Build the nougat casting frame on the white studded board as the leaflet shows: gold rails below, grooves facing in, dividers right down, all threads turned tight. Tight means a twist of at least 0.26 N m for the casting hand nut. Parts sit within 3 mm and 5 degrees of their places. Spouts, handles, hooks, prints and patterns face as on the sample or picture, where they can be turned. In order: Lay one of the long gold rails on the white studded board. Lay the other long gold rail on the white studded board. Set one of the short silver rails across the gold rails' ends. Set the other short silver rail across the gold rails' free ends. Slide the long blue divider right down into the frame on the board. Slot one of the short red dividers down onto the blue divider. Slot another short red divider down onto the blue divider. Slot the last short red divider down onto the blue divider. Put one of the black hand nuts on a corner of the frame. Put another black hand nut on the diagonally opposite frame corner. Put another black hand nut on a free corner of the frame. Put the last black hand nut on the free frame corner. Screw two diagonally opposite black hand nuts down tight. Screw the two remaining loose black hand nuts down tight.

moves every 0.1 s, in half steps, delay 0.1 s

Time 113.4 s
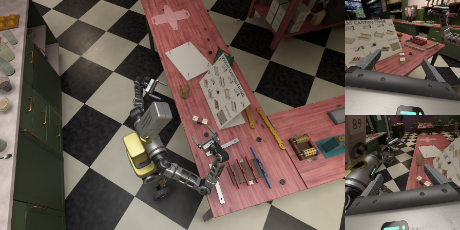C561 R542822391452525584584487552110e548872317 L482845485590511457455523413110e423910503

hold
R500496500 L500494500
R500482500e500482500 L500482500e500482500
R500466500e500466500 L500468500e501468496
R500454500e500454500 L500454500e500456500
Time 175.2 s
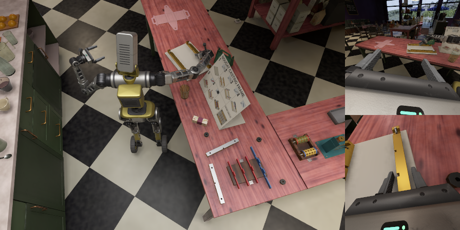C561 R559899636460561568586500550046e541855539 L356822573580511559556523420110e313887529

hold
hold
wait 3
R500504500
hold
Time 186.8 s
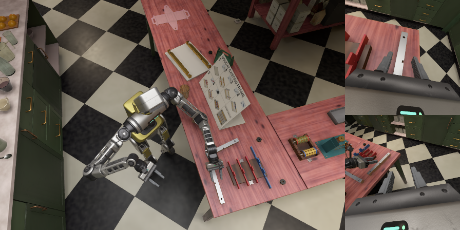C561 R479840319571553454446500416046e373837335 L571889331516562423402501480052e550874442

L500502500
L500500500
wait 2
L502510494
L502522489
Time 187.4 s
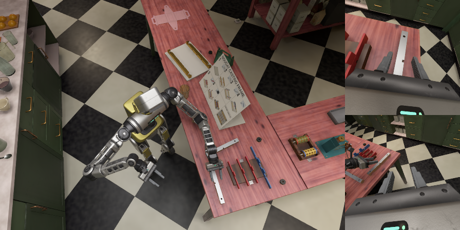C561 R479840319571553454446500416046e373837335 L571890331516562423402501480052e549874442

L502536482
L504544481
L503548485
L502544489
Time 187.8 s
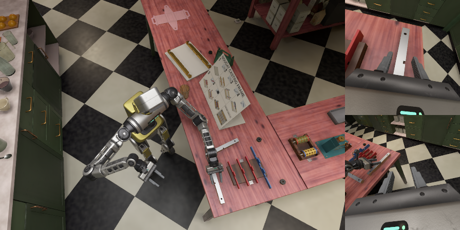C561 R479840319571553454446500416046e373837335 L571899327516562423402500480052e546875439

L502534497
L500524500499502502500
hold
L500502500500500500500
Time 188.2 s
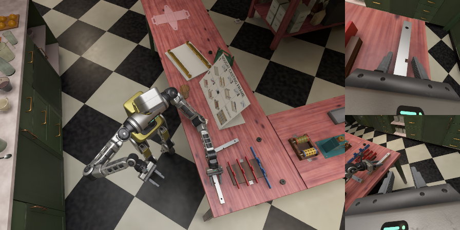C561 R479840319571553454446500416046e373837335 L572905327515561423402500481052e545877439

hold
L500500500500500500460
L501500498500500500460
L500500500500500500460
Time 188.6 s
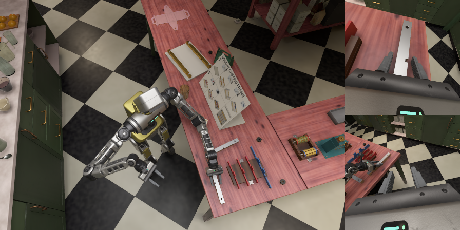C561 R479840319571553454446500416046e373837335 L572905327515562423402500480028e545877439

L498498499500500500490
L500498500500500500490
L500498500500500500490
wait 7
L500496500
hold
hold
L500482500
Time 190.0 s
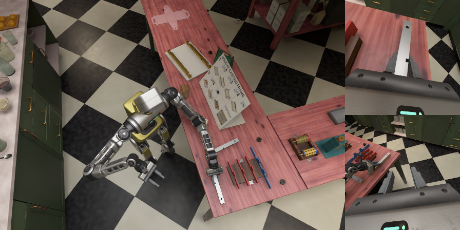C561 R479840319571553454446500416046e373837335 L572905327515562423402500480028e545877439

L500466500
L500444500
L499428502e509482494
L499408502
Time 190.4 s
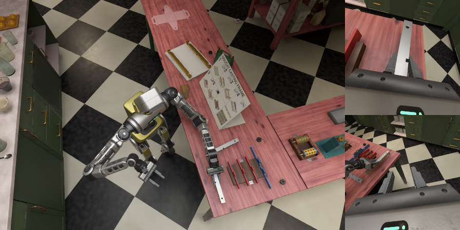C561 R479840319571553454446500416046e373837335 L572894327515562423402500480028e547873438

L497402501
L500398500
L500400500
L500398500
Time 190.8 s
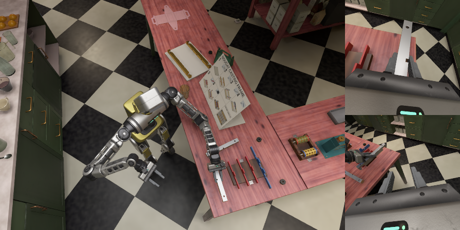C561 R479840319571553454446500416046e373837335 L572873327515562423402500480028e551865435

L500400500
L500412500
L500426500
L500446500
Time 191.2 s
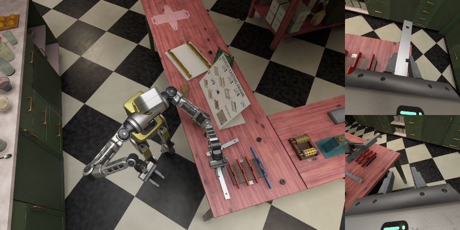C561 R479840319571553454446500416046e373837335 L572854327515562423402500480028e552854432

L500464500
L499484502
L499494502
hold
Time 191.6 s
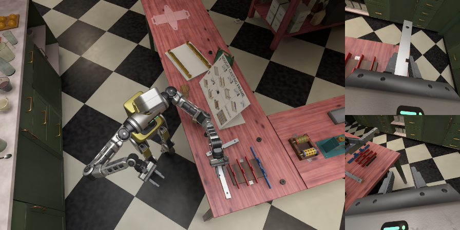C561 R479840319571553454446500416046e373837335 L572850327515562423402500480028e552852431

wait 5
B499500504
B496500514
B491500530
R500498503 L502498504 B486499545
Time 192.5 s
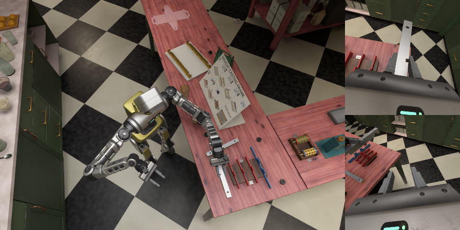C561 R482840320573553456448500414046e377837333 L574850331517562423403500478028e552852437

R502498504 B483499557
L501498506 B481499565
B480499570
B479499571
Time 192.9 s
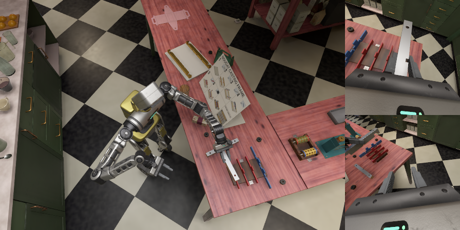C561 R498840333579553470464500407046e393837327 L587850360531562428408500461028e545852462

B480499568
B482499561
B485499551
B489499538
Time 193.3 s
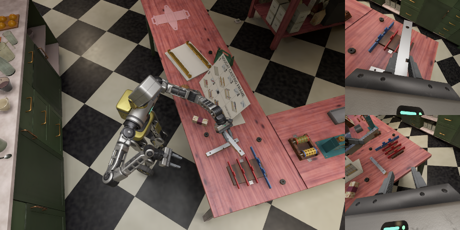C561 R512840351584553486483500401046e410837324 L594850395544562435417500444028e534852485

L498498497 B493500523
R499500498 B497500511
R498500497 L500498496 B498500511
B498500520
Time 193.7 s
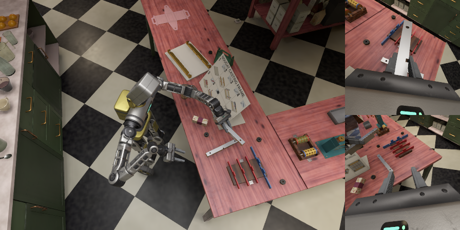C561 R515840357584553491490500401046e414837324 L594850406548562438421500439028e530852491

R498500501 B497500523
B498500514
hold
hold
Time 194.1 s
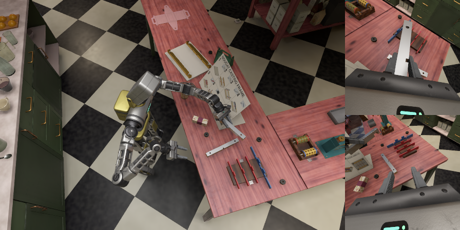C561 R519840362585553495495500400046e419837323 L596850414551562440424500435028e528852495

hold
hold
E501500
E512499
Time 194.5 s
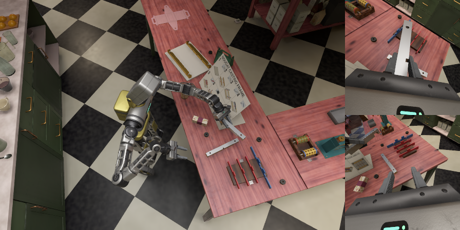C561 R519840361585553495494500400046e419837323 L596850414551562440424500435028e528852495

E535496
E566493
E598490
E625487
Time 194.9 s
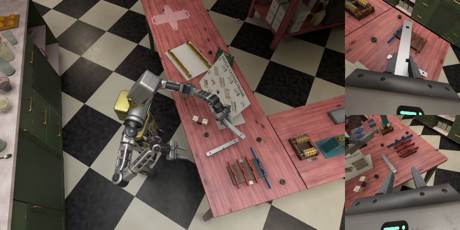C561 R519840361585553495494500400046e419837323 L596850414551562440424500435028e528852495

E645484
E657483
E660483
E654484
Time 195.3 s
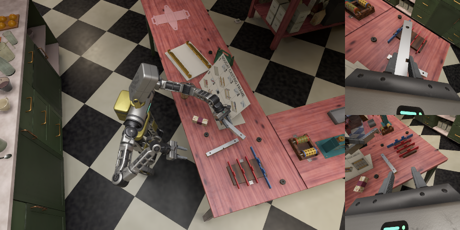C561 R519840361585553495494500400046e419837323 L596850414551562440424500435028e528852495

E638485
E614488
E583491
E549495
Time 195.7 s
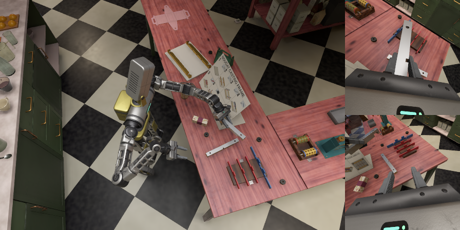C561 R519840361585553495494500400046e419837323 L596850414551562440424500435028e528852495

hold
hold
hold
hold
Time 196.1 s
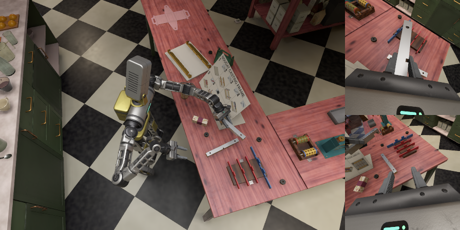C561 R519840361585553495494500400046e419837323 L596850414551562440424500435028e528852495

hold
hold
L493492516500498500500
L487486533500494500500
L480478556500488500500
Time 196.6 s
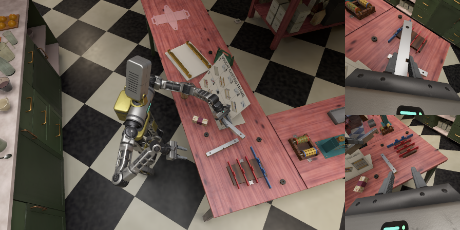C561 R519840361585553495494500400046e419837323 L595849417552562441426500433028e528853498

L472470575500486500500
L469464588500484500500
L467462597500482500500
L466462599500480500500
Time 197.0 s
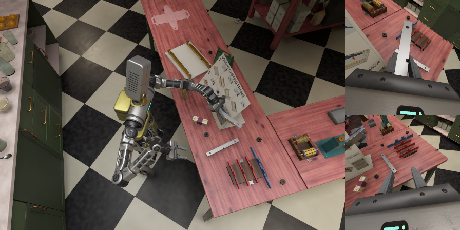C561 R519840361585553495494500400046e419837323 L588843435559562448434500425028e528854512

L464462600500480500500
L463462599500482500500
L465462598500482500500e487496557
L466462599500482500500
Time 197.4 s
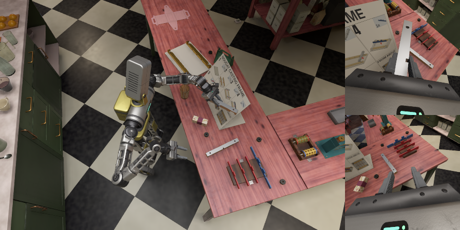C561 R519840361585553495494500400046e419837323 L581835456566562457445500416028e525853525

L466464599500480500500
L464466600500480500500
L464468603500480500500e472480570
L465474605500482500500e459474585
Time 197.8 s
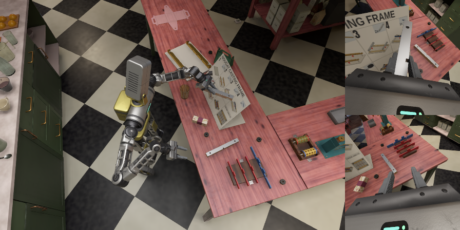C561 R519840361585553495494500400046e419837323 L573828477572562467458500409028e520850539

L466480607500482500500e445466595
L466488607498482501500e434472593
L466494607498480501500e430486581
L466502607500482500500
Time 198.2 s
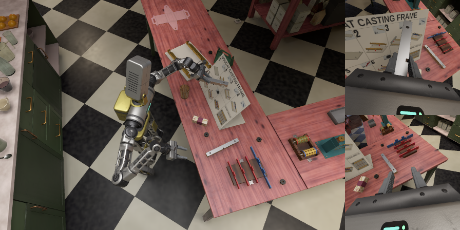C561 R519840361585553495494500400046e419837323 L566825500575561476471499404028e507845558

L468508603500482500500e410490572
L472510586500486500500e415490557
L479510566500490500500e433502540
L482510555502492499500e464526514
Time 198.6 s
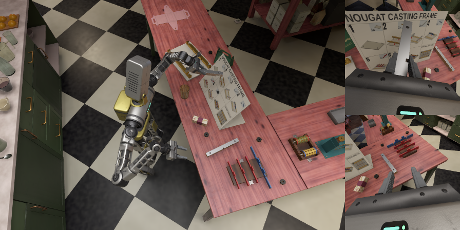C561 R519840361585553495494500400046e419837323 L560828519577562484480499402028e489844571

L481514562502490499500e492562491
L476522582500486500500e493584484
L473532595500484500500e474580488
L470534602500484500500e456566496
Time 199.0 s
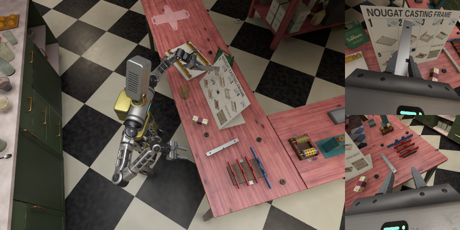C561 R519840361585553495494500400046e419837323 L555833535578561491489500401028e486860569

L469534604500484500500e444552500
L469534604500484500500e438544502
L471534603500484500500e441540498
L470534602500484500500e449538493
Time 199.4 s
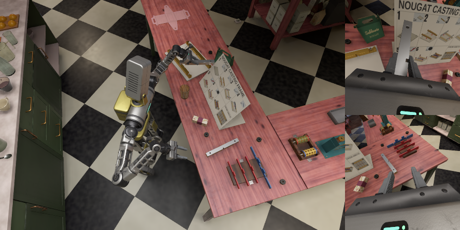C561 R519840361585553495494500400046e419837323 L549840557579561500500500400028e473870569

L470534602500482500500e451532492
L468536603500482500500e458530488
L468536603500484500500
L470536602500484500500
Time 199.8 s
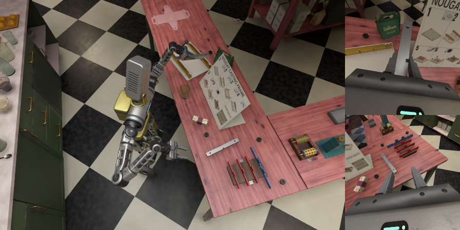C561 R519840361585553495494500400046e419837323 L542848579578561509511500401028e464877566

L470536602500484500500
L469534600500484500500
L469534600500486500500
L469534600500484500500
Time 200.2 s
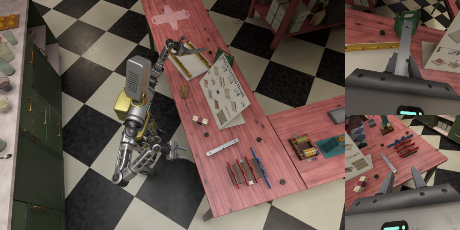C561 R519840361585553495494500400046e419837323 L535856600577562517522500402028e460880564

L469534600500484500500
L470534599500484500500
L470534599500484500500
L470532599502484499500
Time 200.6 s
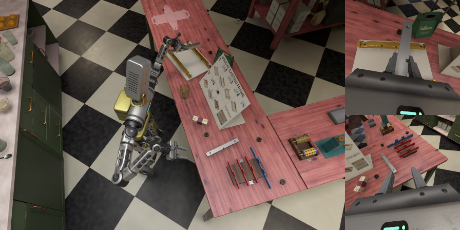C561 R519840361585553495494500400046e419837323 L529864622574562526533499406028e458879565

L469532600502486499500
L469534600500486500500
L470534599500484500500
L471538596500484500500
